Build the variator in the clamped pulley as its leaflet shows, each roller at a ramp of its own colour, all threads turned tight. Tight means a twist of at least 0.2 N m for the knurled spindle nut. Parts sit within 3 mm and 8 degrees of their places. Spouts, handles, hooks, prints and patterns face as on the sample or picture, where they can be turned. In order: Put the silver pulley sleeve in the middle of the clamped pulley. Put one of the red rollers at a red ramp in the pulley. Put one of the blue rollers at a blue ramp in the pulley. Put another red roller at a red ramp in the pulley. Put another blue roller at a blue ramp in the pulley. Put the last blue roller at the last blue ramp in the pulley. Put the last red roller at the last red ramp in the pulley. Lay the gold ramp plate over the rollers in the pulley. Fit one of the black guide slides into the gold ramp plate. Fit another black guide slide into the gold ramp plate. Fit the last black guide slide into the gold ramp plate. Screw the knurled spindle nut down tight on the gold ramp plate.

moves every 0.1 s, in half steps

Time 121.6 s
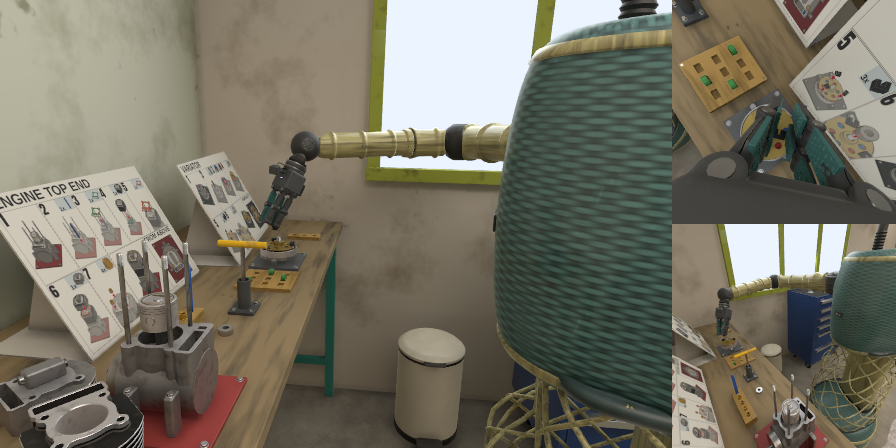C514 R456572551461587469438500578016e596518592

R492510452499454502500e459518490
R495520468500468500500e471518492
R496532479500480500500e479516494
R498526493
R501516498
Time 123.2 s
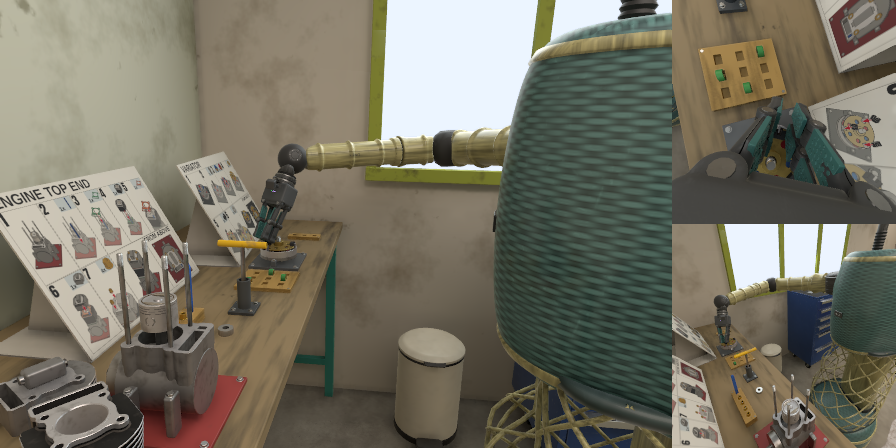C514 R454581542470587460419500559016e588523590

R498510499
R500510497
R498510496501500498500
R498510496505500497500
R498510496507500495500
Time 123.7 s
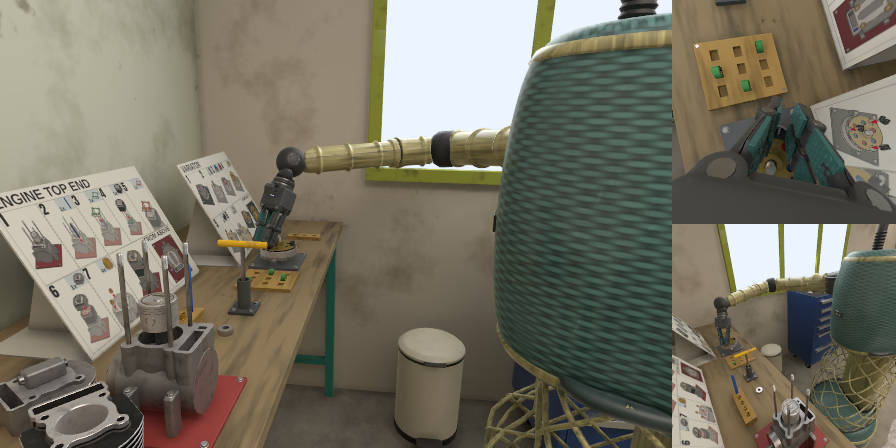C514 R454584542472588462419500559016e587523590

R498510496507500495500
R498512499507500495500
R498514499
R498512499
R500512497
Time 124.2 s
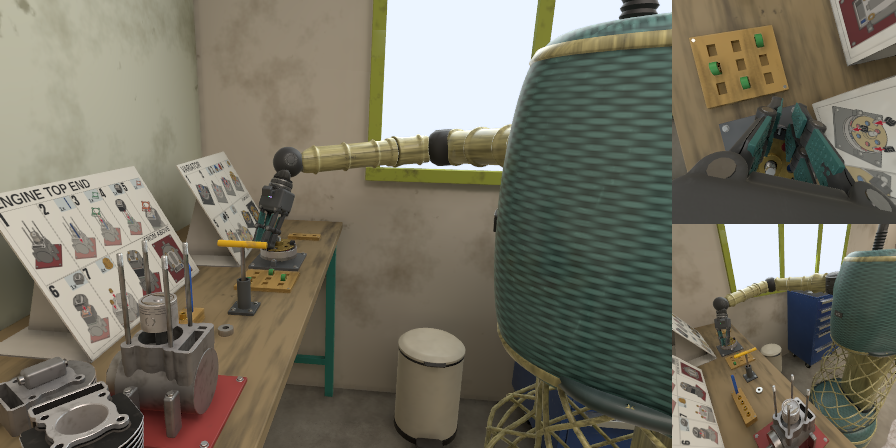C514 R453585541474590465419500559016e584522589

R498514499
R498500499500500500500
hold
hold
hold
hold
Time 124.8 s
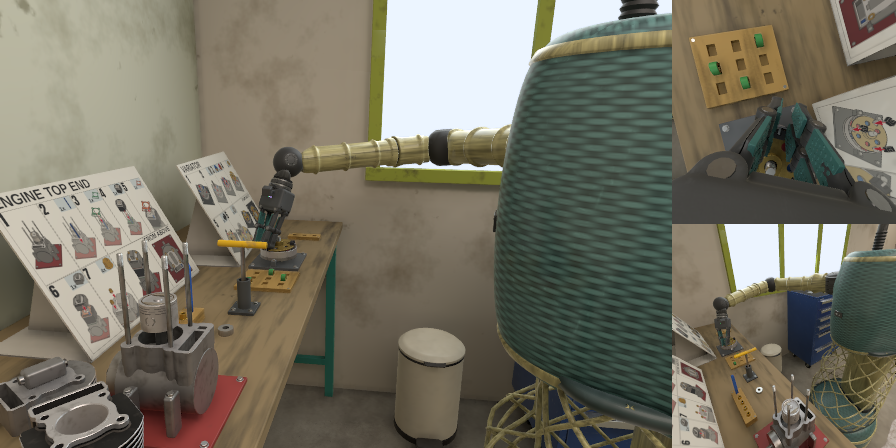C514 R453585541474590465419500559016e584522589

hold
R500498500495500503500
R502496501491498505500
R502496501493498505500
R500498500497500503510
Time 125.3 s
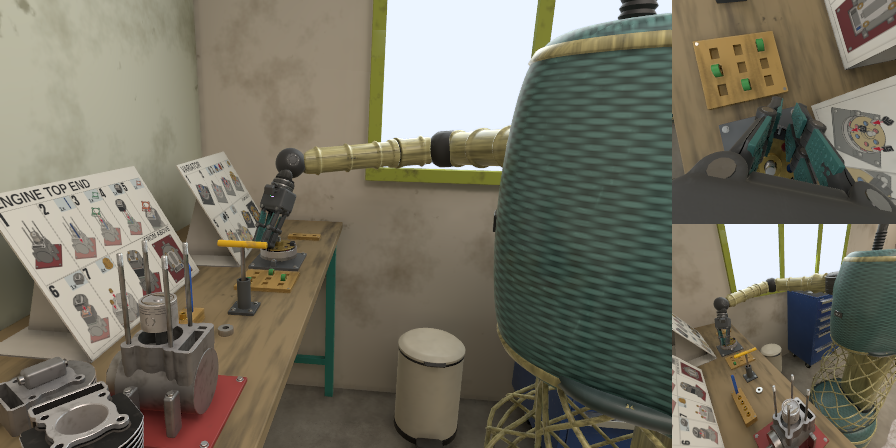C514 R454584542472588461419500558016e586523590

R498498499500500500508
hold
hold
R501498498
R501486498
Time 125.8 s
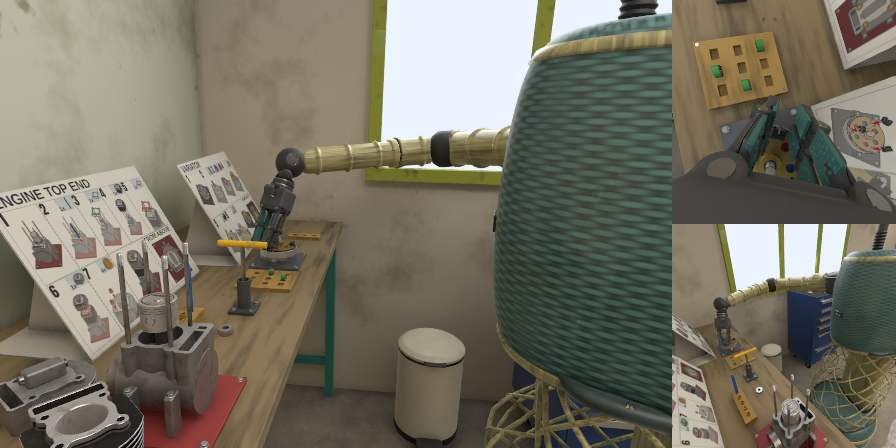C514 R454584542472588461419500558024e586523590

R500470500
R500442500
R500420497
R500402490500496500500
R501396477501488498500e483468496
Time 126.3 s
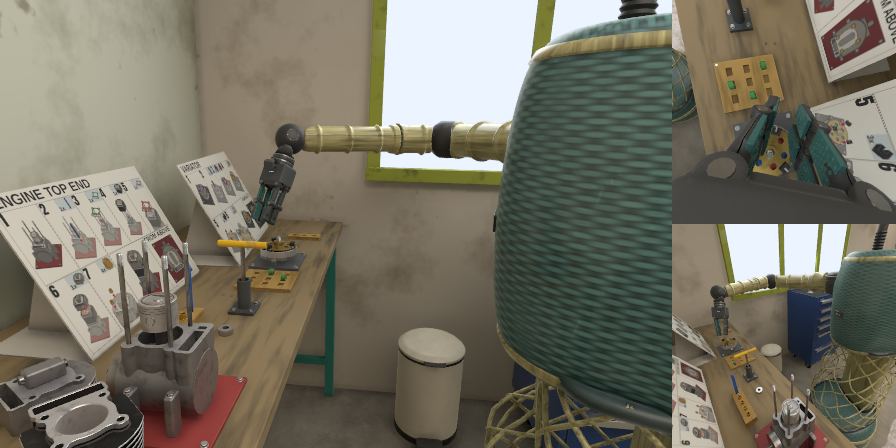C514 R454564541473588461417500556024e587516590

R496408458505476497500
R494430438509466495524
R493456414512454494500
R494476400514444496500
R495488390515440497500
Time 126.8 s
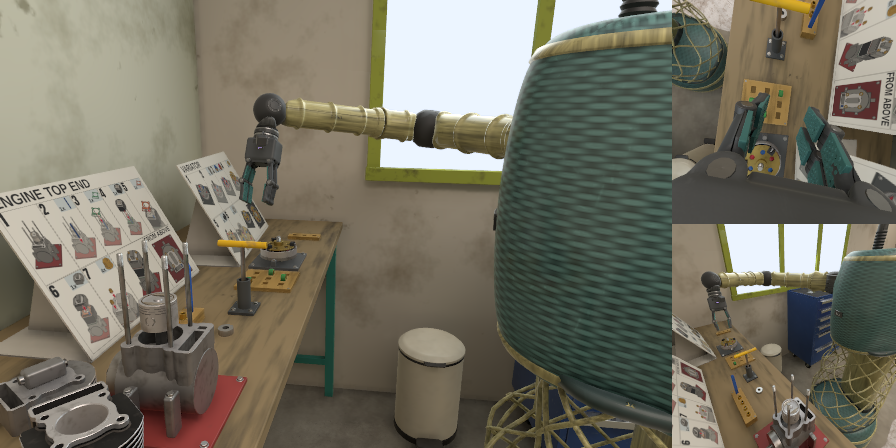C514 R452550520492593463402499519048e571508585

R493492386517438498500e404484453
R494492384516438500500e405490448
R497494384516438503500
R497492387516438505500
R498492385516438505500
